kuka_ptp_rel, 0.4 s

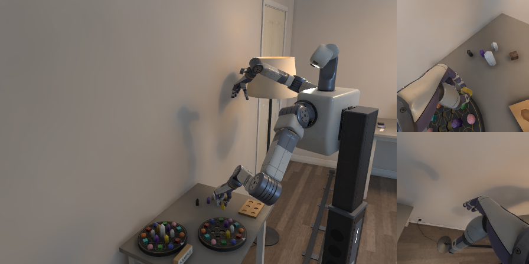R joints 98 23 -70 91 -116 97 -119, 605 -54 571, 0 0 -100, 100 0 0, 96, tips 15 -12 123, 21 106 124, 4 106 125, -13 107 122, -28 104 102. L joints -19 51 -22 118 -2 -62 74, 369 338 88, 0 0 -100, -91 -40 0, 5, tips 15 -32 123, 16 -60 125, 7 -45 63, -10 -43 56, -22 -42 51. Torso joints 847. Camera -528 1269 886, 72 -62 -30, -66 -75 -2

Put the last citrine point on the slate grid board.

R: PTP_REL {A1 -0.01, A2 0.01, A3 0.00, A4 -0.06, A5 0.00, A6 -0.03, A7 -0.05}
L: PTP_REL {A1 -14.96, A2 9.78, A3 8.46, A4 -5.38, A5 -0.95, A6 17.99, A7 6.00}
L: GRIP(0.0)
